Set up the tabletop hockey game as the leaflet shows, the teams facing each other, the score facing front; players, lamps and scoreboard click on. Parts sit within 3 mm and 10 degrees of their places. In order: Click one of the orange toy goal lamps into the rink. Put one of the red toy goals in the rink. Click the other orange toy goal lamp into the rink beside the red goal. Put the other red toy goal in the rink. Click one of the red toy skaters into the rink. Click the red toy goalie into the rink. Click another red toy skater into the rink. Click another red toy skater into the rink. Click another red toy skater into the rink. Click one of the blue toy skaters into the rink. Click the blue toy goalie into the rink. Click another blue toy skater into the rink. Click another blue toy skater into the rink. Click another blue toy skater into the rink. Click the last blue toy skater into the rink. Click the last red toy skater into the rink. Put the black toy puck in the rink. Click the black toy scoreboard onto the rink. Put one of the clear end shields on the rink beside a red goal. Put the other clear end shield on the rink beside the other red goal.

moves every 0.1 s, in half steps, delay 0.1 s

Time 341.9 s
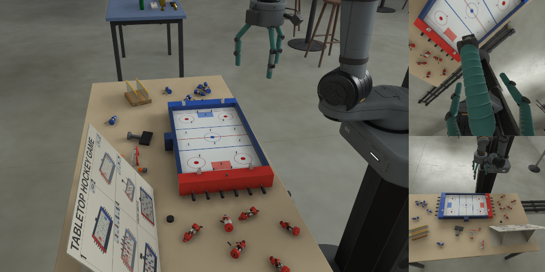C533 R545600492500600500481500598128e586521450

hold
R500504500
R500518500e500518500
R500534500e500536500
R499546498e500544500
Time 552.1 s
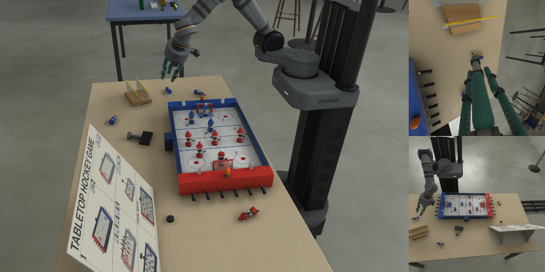C533 R461657609472586543420455538038e528559592

R471532544512480476500
R474538542510482477500
R478538537508484481500
R485530526506490488500
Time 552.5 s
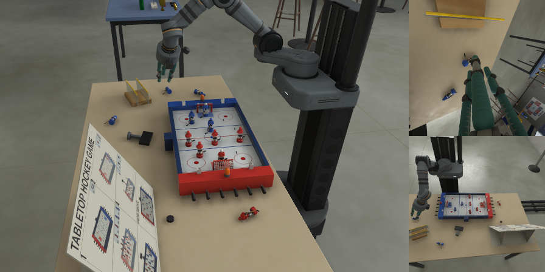C533 R455664619482587546408469522038e517567594

R491520514504494495500
hold
hold
hold
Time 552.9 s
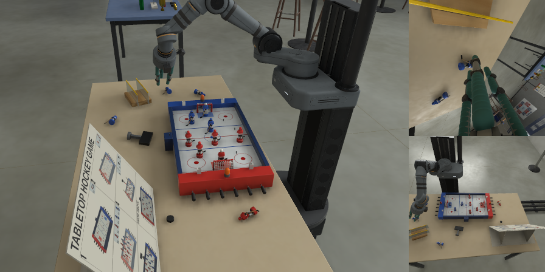C533 R453669623486587547405475517038e512571595

R500500500
R504504502
R514512509
R521520514500502500500
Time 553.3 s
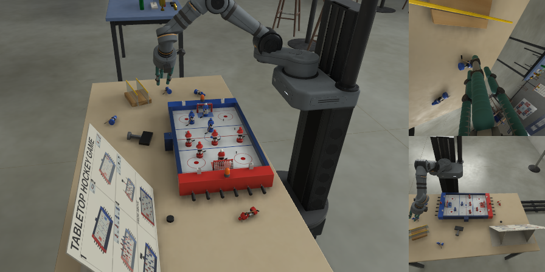C533 R454669623485587547405475517038e513571595

R519528516
R512534513
R504536512
R499532508
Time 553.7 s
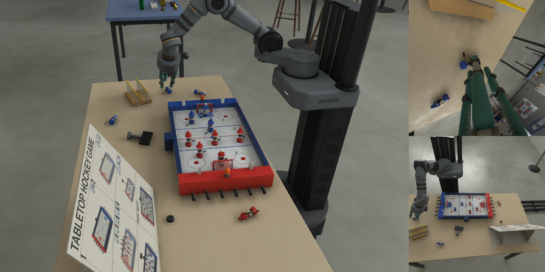C533 R458675626486587548405474518038e513572597

R499520506
R498510504500500500487
hold
R498502501
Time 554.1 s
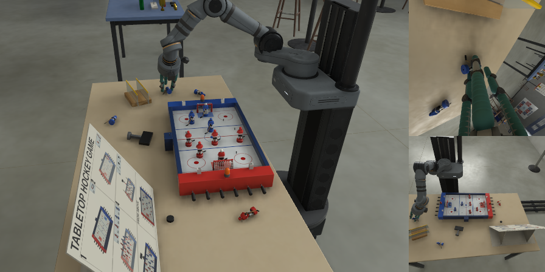C533 R458680628486587548405475518037e511575598

hold
hold
hold
R500500500500500500492
hold
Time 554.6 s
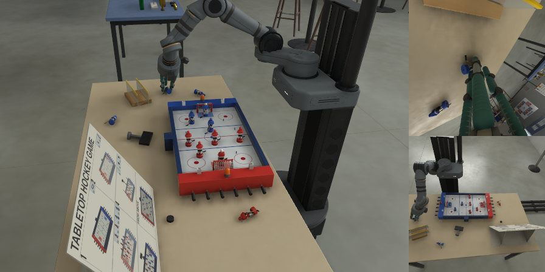C533 R457680628486587548405475518030e511575598

R500494500
R500480500
R500468500
R502468499
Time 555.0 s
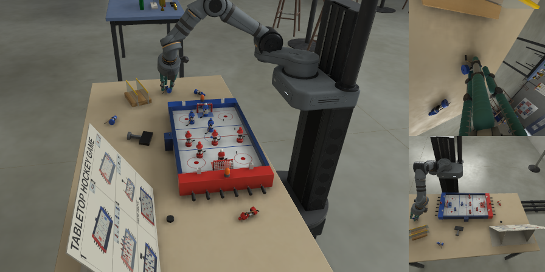C533 R457678628486587548405475518030e511574598

R502478499
R500490500
hold
hold
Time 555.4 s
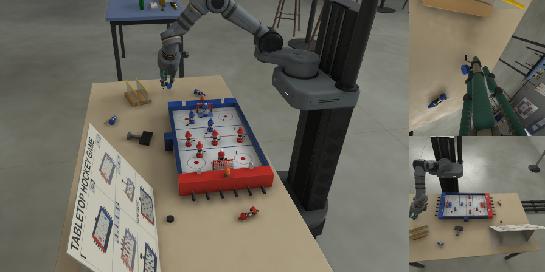C533 R457673628486587548405475518030e513571598

hold
R526490478500504500500e517490492
R552480456500506500500
R569482443502508499500
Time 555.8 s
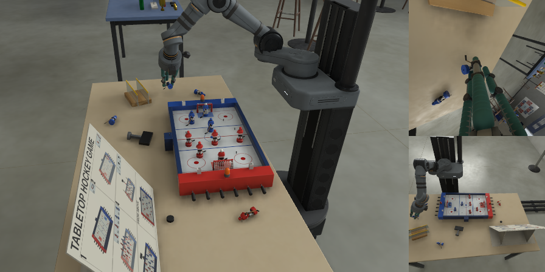C533 R461672624486587548405474519030e515570597

R575494436502510499500
R576508435500510497500
R575518436500510497500
R565526446499508498500
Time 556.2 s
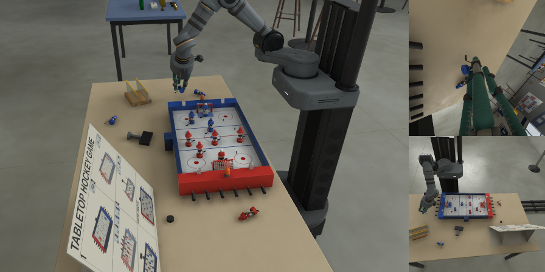C533 R476671610489586549407474525030e522565589

R552534456499508498500
R532534473
R515530486
R506520495
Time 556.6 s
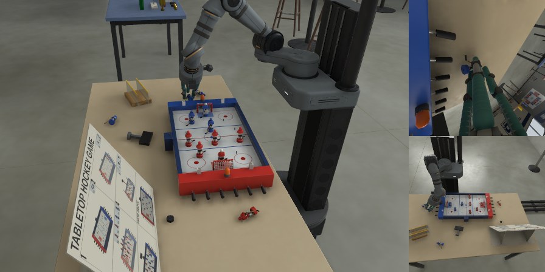C533 R485678602492586550408474529030e523566581

R502512499
hold
hold
R500500500500500500512
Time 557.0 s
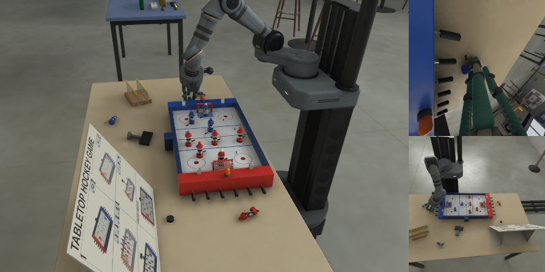C533 R486680601492586550408475529030e522568580

hold
hold
hold
R500498500
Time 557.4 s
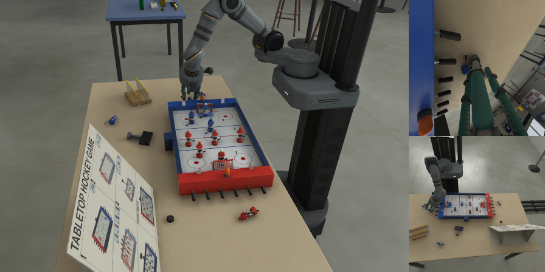C533 R486680601492586550408475529042e522568580

R501484494
R502466489
R503458488497498502500
R502458489494494505500
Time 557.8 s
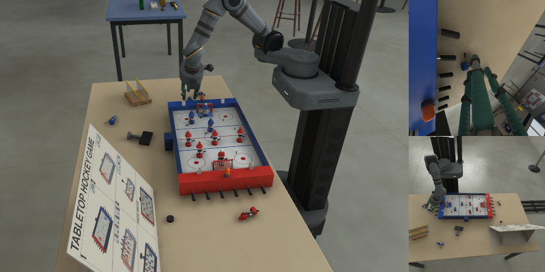C533 R486675600492587549408475529042e524565580

R501466494488490507500
R498478497480486510500
R496488501477482512500
R496490501475482514500
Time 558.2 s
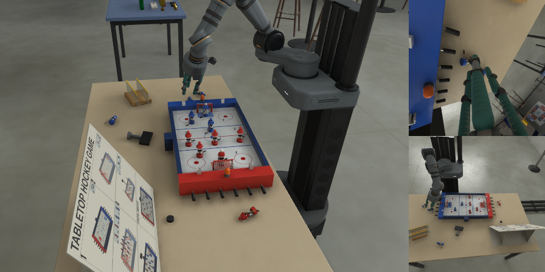C533 R486669598481591538407471524042e533558586

R497492502474480515500
R495494504474480515500
R495496506472480513500
R495496506472480513500
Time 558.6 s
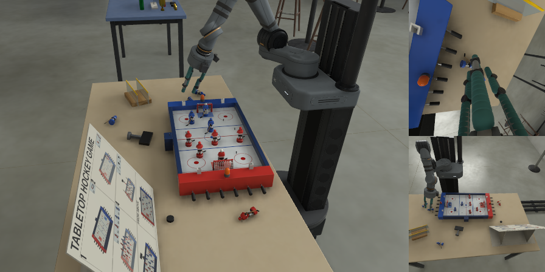C533 R485667599466592517408463516042e543553598

R495498506474480515500
R498498507474480515500
R498498507474480515500
R498500507472480513500
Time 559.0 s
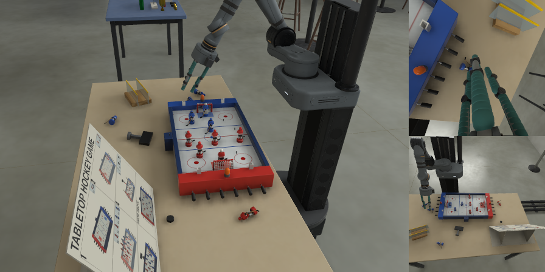C533 R484666600454589494411455510042e551553611

R498502507472478513500
R493502508472478513500
R494500509474478509500
R494500509476476505500
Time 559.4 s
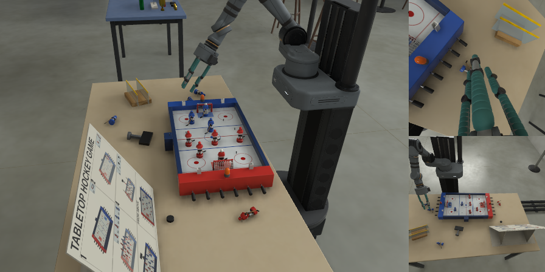C533 R484666602449580469415448506042e556558623

R496504508480472500500
R498504507484472495500
R501506504483470490500
R501506504484470489500
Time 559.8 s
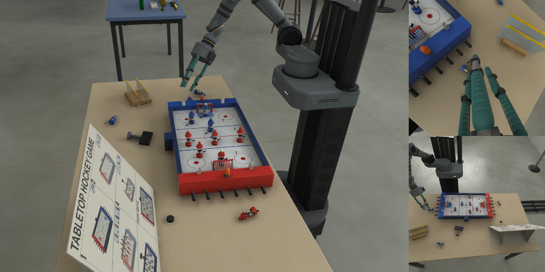C533 R483667603458575448414449496042e549562633

R500508507484470489500
R502506506484470489500
R501508504486470491500
R501508502486470491500
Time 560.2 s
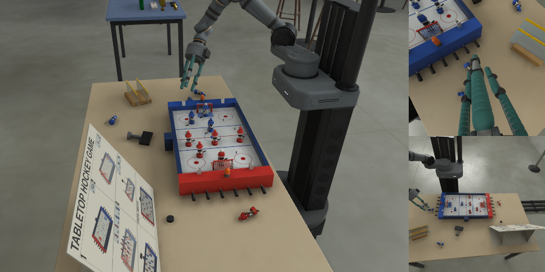C533 R484668604478570432413455481042e538570641

R503508500484470489500
R504510499484470489500
R503510498486472491500
R502508496487474492500
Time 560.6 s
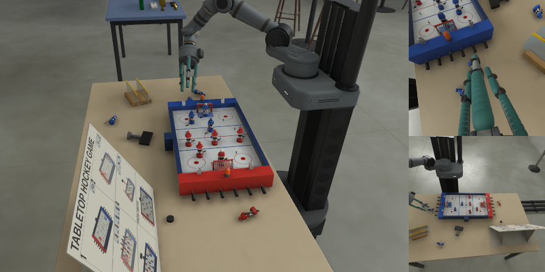C533 R485670605500562422416458467042e526582645

R502506496490480493500
R503504498492486496500
R503502498
hold
